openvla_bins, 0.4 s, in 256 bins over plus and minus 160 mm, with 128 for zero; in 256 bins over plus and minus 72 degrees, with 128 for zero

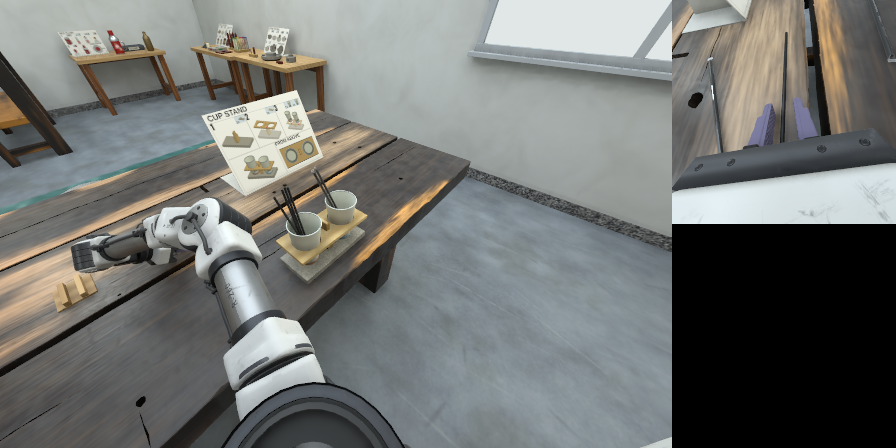R -437 57 740, 44 -6 89, 84 37 -39, 27. Base. Camera 562, 0 -73 -68

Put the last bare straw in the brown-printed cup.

128 128 128 128 128 128 0 128 128 128
